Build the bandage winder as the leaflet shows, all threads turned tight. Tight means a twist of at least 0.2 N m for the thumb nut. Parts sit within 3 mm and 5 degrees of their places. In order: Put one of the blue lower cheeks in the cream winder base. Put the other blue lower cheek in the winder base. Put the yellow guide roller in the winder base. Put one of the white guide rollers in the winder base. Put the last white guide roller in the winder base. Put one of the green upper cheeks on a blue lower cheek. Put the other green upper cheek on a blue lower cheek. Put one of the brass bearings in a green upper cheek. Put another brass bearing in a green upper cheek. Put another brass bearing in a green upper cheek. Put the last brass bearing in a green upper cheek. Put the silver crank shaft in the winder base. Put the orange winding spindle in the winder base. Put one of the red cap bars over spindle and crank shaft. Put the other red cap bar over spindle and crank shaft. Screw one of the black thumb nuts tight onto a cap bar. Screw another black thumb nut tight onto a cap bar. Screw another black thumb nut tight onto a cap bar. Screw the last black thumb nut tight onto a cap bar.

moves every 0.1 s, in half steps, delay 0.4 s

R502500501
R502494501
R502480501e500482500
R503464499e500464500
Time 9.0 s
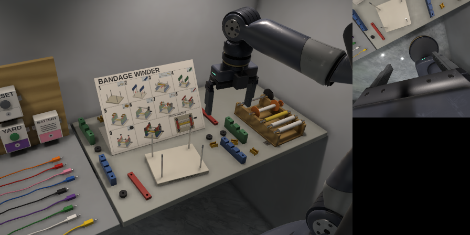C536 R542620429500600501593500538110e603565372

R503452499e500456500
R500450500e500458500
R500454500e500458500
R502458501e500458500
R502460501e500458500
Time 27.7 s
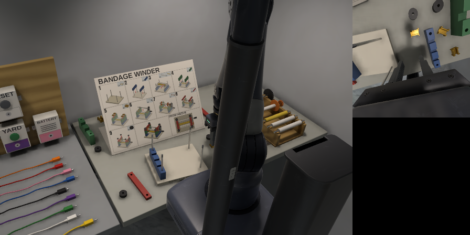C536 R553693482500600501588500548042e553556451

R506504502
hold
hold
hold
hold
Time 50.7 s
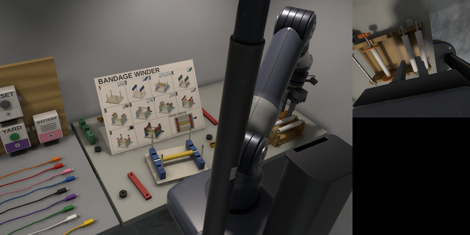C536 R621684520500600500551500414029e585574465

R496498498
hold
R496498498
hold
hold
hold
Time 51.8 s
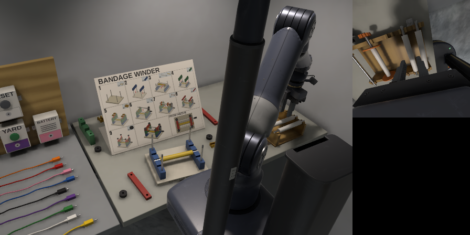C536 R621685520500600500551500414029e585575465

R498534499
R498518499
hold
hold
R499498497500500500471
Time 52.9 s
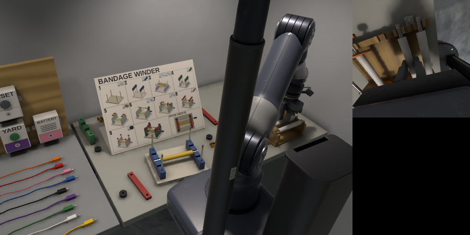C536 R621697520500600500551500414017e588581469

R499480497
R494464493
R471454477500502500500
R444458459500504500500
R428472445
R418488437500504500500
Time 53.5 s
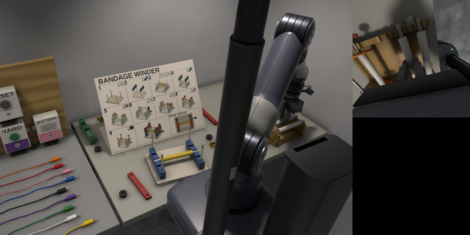C536 R620694520500600500551500414017e587578468

R414496435
R414500435500504500500
R414504437
R410504440499504502500
R409504444499504502500
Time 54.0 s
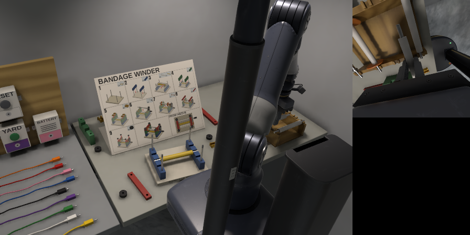C536 R601688506501600501549500413017e575565458

R409504448500504500500
R405504453500504500500
R403504457499504502500
R401504462499504502500
R399504466499504502500
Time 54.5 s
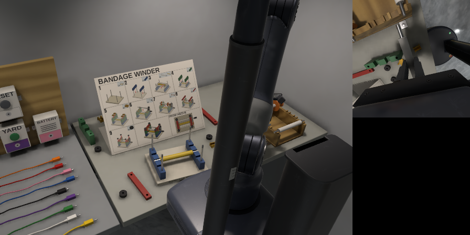C536 R577690490501600501545500411017e563558451

R401504473500504500500
R398504479500504500500
R396504484499504502500
R396504489499504502500
R397506491499504502500
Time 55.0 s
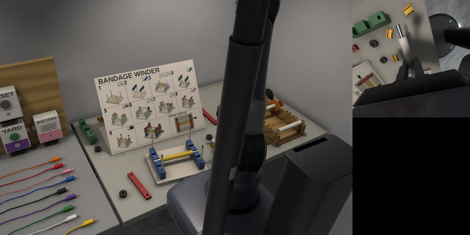C536 R550691480501600501542500409017e549555447

R397506493
R399508492499504502500
R407512493
R431516495501502503500
R456516497
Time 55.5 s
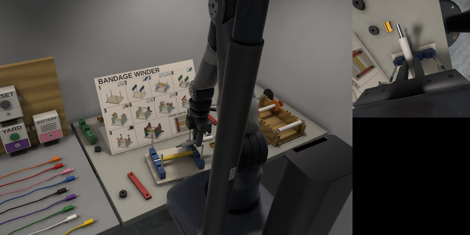C536 R525692477501600500539500408017e537556447

R478510501
hold
hold
hold
hold
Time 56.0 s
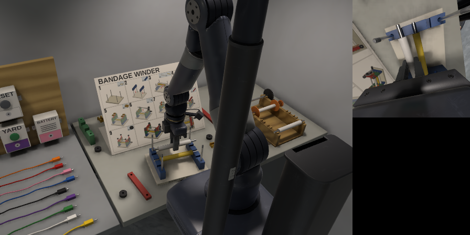C536 R505696475500600501537501407017e523560448

hold
R504498500
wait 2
R502500501
hold
R500500500
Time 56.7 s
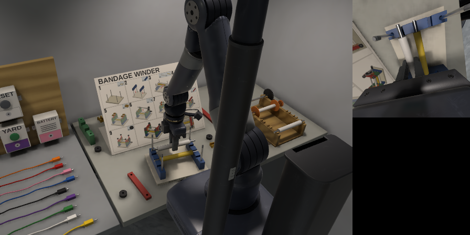C536 R506696475500600501537501407017e523560449

R500512500
R500524500
R500528500
R501524498
R503514499
hold
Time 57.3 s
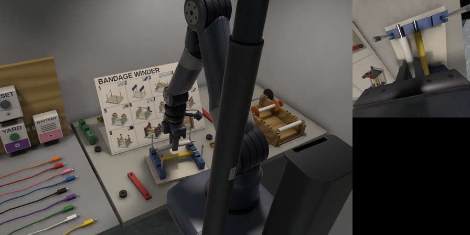C536 R506697475500600501537501407017e523561450

hold
hold
R500500500500500500510
R500500500500500500504
hold
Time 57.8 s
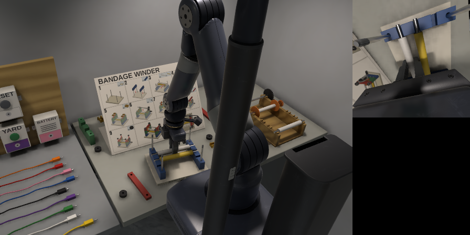C536 R506703475500600501537501407017e520564454

hold
hold
hold
hold
hold
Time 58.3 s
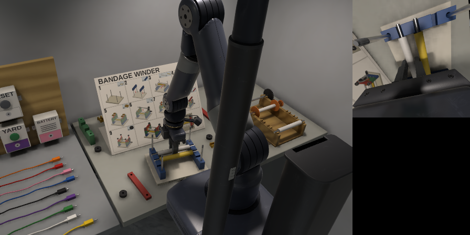C536 R505703476500600501537501407021e520564454

R503480499
R504458500
R518434499
R537422500500500500508
R567434500500498500500
R595456501500496500500
R608478502498496499500
R611490504498496499500
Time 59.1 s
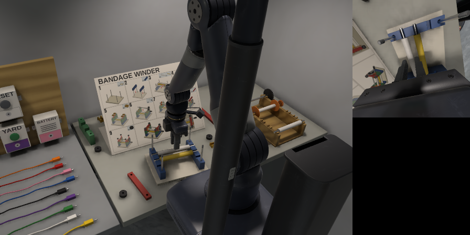C536 R509690476500600501537501407024e529556444

R613496505501496498500
R615496505501496498500
R611498510501496498500
R613500515501496498500
R611500521499496497500
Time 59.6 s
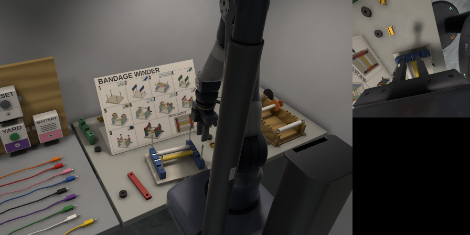C536 R537683476499600501540501408029e545551437

R611498525499496497500
R609498531501494498500
R608500537
R607500545499496497500
R605500549499496497500
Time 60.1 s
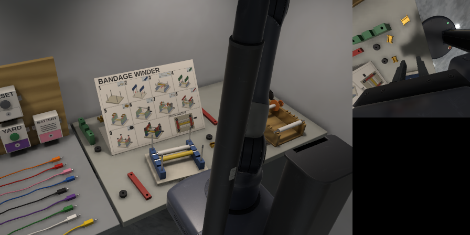C536 R564683480500600500543500410029e555551438

R601500554501496498500
R600500557500496500500
R596498560500496500500
R592500559501496498500
R591502558501496498500
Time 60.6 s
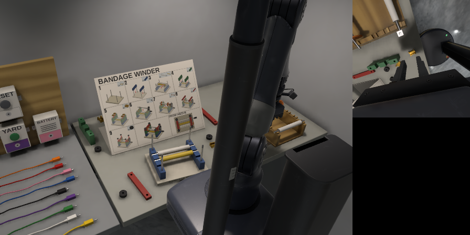C536 R593682491500600500547500412029e568556445

R582506552501496498500
R563512540501496498500
R539514525
R519508512
R506502502
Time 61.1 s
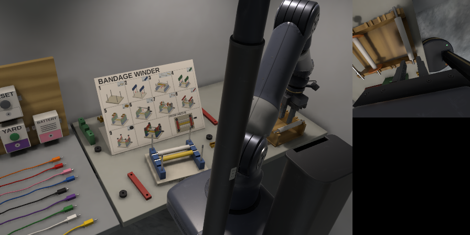C536 R618682507500600500550500413029e581566455

hold
hold
hold
hold
R496498498
hold
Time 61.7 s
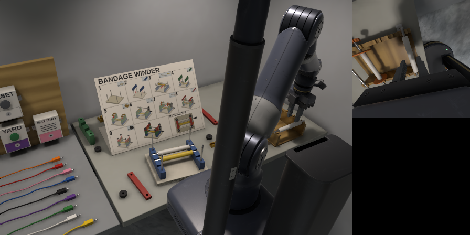C536 R626684512501600500551500414029e587572460

R496498498
hold
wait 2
R498516499
R498532499
R498542499
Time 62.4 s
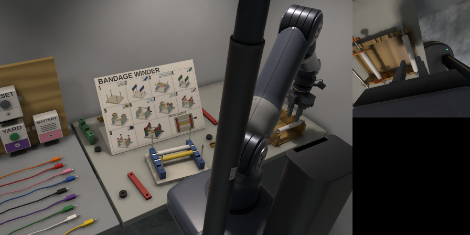C536 R626684512501600500551500414029e587572460

R499544497
R499542497
R501534498
R500518500
hold
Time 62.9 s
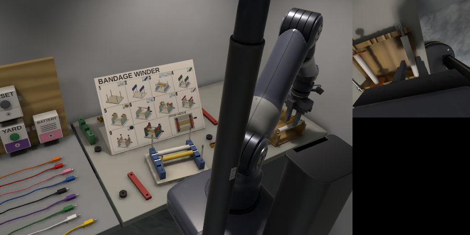C536 R626691512501600500551500414029e589575462

hold
R499498497500500500471
hold
hold
R498498499
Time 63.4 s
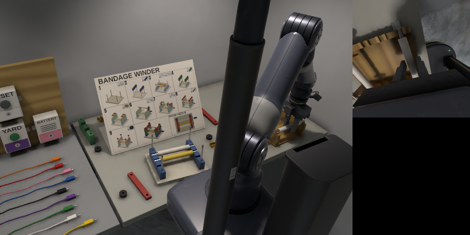C536 R626697512501600500551500414029e591578465

hold
hold
R494482498
R482466497
R447470493500502500500
R412480487500504500500
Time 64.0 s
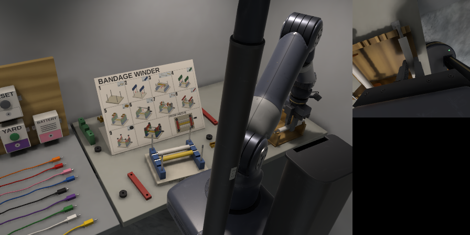C536 R626697512501600500551500414017e591578465

R392490483500504500500
R389496481500504500500
R387500480
R388500478499504502500
R389500475499504502500
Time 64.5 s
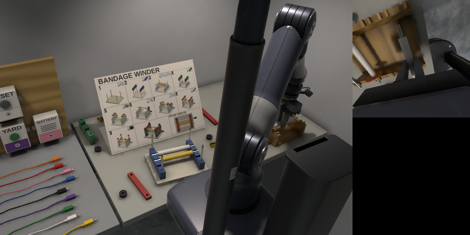C536 R609692510501600500549500413017e580570462

R391500471502504501500
R392500467502504501500
R393500461499504502500
R395500456499504502500
R397500450499504502500
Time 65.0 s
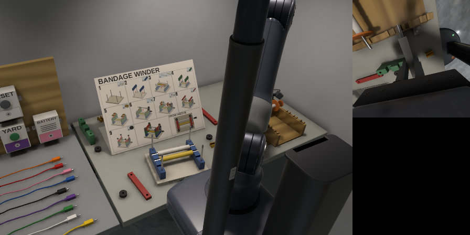C536 R578692503501600501546500411017e565563460

R400500444499506502500
R404500440
R408500435500504500500
R410500429500504500500
R411500428499504502500
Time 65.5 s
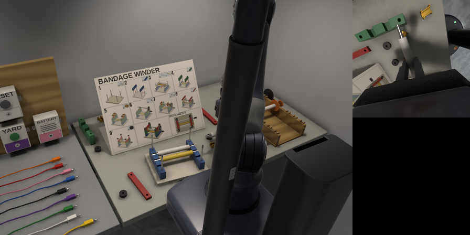C536 R550693491501600500542500409017e550558454

R413502428499504502500
R417504430499504502500
R423508435499504502500
R440512451
R461516468499502502500
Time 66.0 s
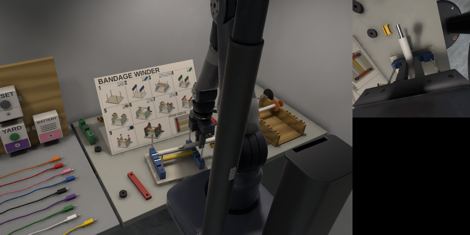C536 R525693472501600501539500408017e535555446

R483510484
R495504496
hold
hold
hold
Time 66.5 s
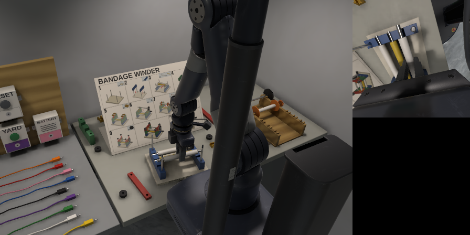C536 R512696461500600501537501407017e525556442

hold
R502498501
R504498502
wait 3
R501514498
R502526496500502500500
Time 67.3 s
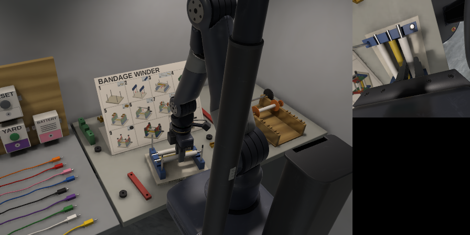C536 R511696461500600500537501407017e525557443

R501530498
R501526498
R503514499
R503504499502500501500
hold
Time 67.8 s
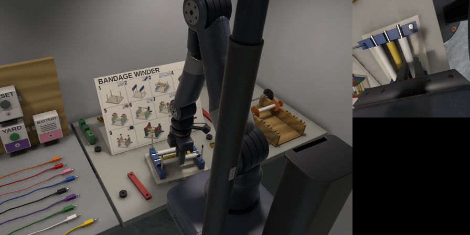C536 R511701460500600500536500407017e521560447

hold
R500500500500500500510
R502500501500500500504
R502500501
hold
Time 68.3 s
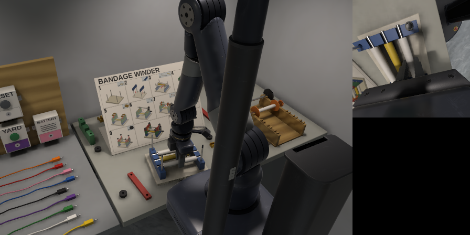C536 R511703460500600501536501407017e520561449

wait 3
R500480500
R500458500
R506430502500498500500
R511410509500492500500
R525404524500480500500
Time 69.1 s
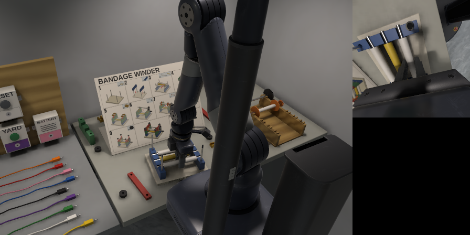C536 R511703460500600501536501407021e521560448

R543416538498466499521
R561446556498452499500
R574476571500440500500
R580502577501434498500
R584518579501432498500
